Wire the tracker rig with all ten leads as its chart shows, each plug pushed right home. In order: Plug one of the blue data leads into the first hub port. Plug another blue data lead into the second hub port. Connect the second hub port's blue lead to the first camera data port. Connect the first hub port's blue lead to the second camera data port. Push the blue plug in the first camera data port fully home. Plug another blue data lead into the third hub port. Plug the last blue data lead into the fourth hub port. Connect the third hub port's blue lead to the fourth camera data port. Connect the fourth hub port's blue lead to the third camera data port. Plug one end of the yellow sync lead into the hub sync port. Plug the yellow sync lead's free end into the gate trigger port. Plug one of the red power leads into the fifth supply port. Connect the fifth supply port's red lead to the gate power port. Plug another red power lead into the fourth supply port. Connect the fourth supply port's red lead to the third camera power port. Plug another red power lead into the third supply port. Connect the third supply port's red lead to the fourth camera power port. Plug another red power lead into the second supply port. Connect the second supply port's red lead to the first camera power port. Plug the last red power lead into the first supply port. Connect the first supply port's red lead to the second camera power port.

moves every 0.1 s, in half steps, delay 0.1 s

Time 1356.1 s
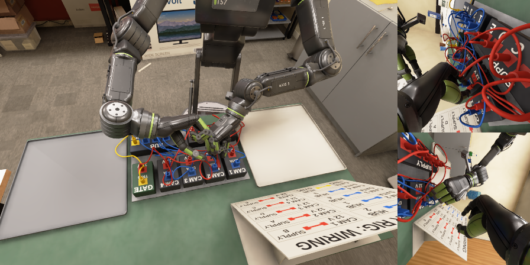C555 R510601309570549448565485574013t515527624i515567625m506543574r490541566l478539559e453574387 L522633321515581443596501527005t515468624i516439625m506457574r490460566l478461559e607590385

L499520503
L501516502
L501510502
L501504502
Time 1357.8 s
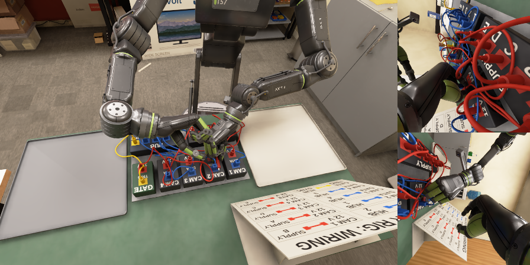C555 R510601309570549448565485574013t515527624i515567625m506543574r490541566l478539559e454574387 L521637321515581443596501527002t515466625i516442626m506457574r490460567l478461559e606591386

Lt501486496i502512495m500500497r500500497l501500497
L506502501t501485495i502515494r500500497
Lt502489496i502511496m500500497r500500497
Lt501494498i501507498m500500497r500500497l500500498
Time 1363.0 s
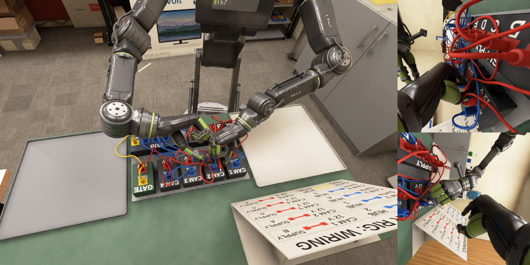C555 R510601309570549448565485574013t515527624i515567625m506543574r490541566l478539559e454574387 L523636318495576436600508502008t514469624i515437626m506456574r490460566l478461560e614587386

Lt503501501m500500501
hold
L504504502
L504502502498498501500m499500500
L501498502497492499500
L499498503498484497500
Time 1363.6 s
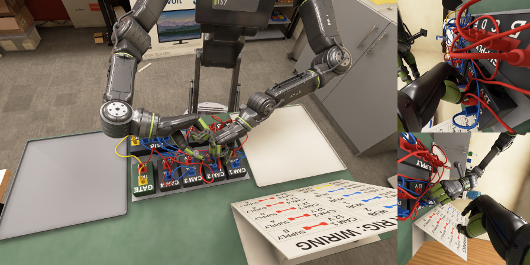C555 R510601309570549448565485574013t515527624i515567625m506543574r490541566l478539559e454574387 L523636318496576435600508503008t515470625i515437626m506456575r490460566l478461560e614587386

L498498504497478495500t502500500
L499500503497474495500
L498500501497476495500t502499499
L500502500497482495500m500500499
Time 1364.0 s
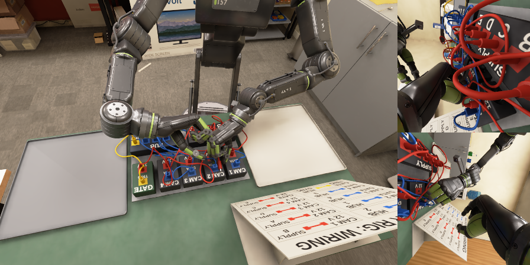C555 R510601309570549448565485574013t515527624i515567625m506543574r490541566l478539559e453574387 L522636319511575435598504520008t516470625i516437626m506456575r490460566l478461560e608594389

L503506501m501500499
L504508500i499499500
Lt499500500i499498500
L504504500
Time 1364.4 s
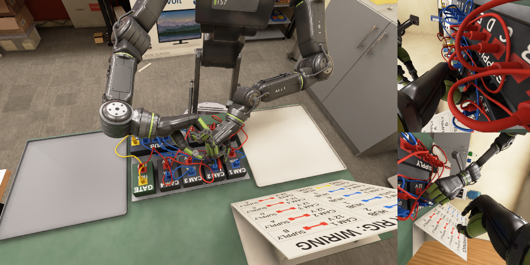C555 R510601309570549448565485574013t515527624i515567625m506543574r490541566l478539559e454574387 L522637319514574435597503524007t516469624i515438625m507456574r490460566l478461560e607596390

Li499498500
Li499498500r500499500
hold
Li499497500
L503502498i499497501
L503506498
L503506498t500501501r499500500
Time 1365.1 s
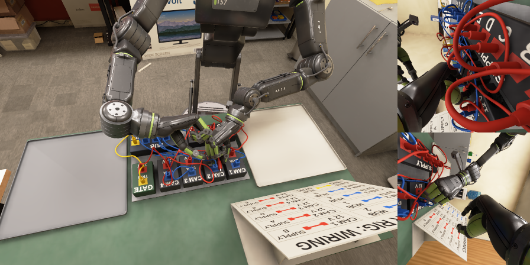C555 R510601309570549448565485574013t515527624i515567625m506543574r490541566l478539559e454574387 L522637319514574434597503524007t515469624i515438625m507456574r490459566l478461560e607596390

hold
hold
Li499496501
L503506498500498500500
Lr500501500
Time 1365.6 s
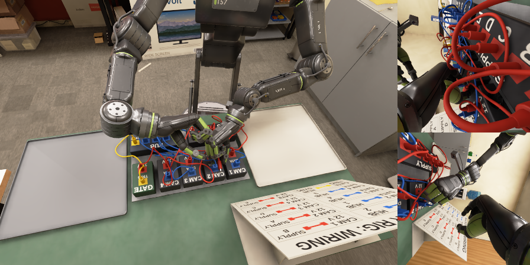C555 R510601309570549448565485574013t515527624i515567625m506543574r490541566l478539559e454574387 L522637319514574434597504524008t515470625i515438625m507456574r489459566l478461560e607596390

hold
Lt500493500i500502501
L504504500i500503501
Lt500493499i500504500r500499500
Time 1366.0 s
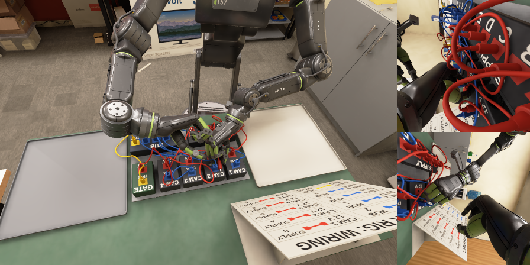C555 R510601309570549448565485574013t515527624i515567625m506543574r490541566l478539559e454574387 L522637319513574434597504524005t515468625i515439625m507457574r490460566l478461560e606596390

L506504499t500497499
Lt501492498i501507498r500499499l501500499
Lt501488496i502511496m500500497r500500497l501500497
Lt502485495i503515495
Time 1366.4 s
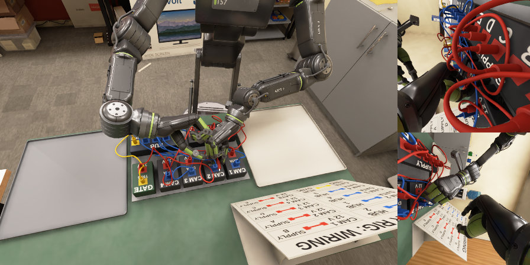C555 R510601309570549448565485574013t515527624i515567625m506543574r490541566l478539559e454574387 L522637319513574434597504524001t515464625i516440626m507456573r490460565l479461559e607596390

Lm500500497r500500497l501500497
Lm500500497r500500497l501500497
Li502514495m500500497
Lm500500497r500500497l500500498
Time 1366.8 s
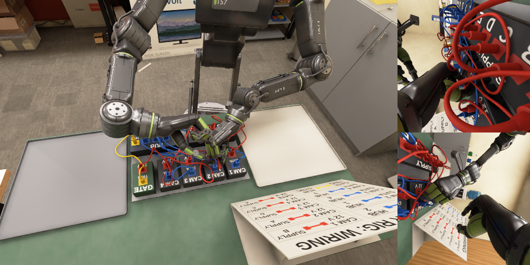C555 R510601309570549448565485574013t515527624i515567625m506543574r490541566l478539559e454574387 L522637319513574434597504524000t515464625i516441626m507456569r490460561l479461555e607596390

Lm500500497r500499497l500500498
hold
Lm500500497r500499497l500499498
L506502499
L506498499
L506496499m500499498r500499499l500499499
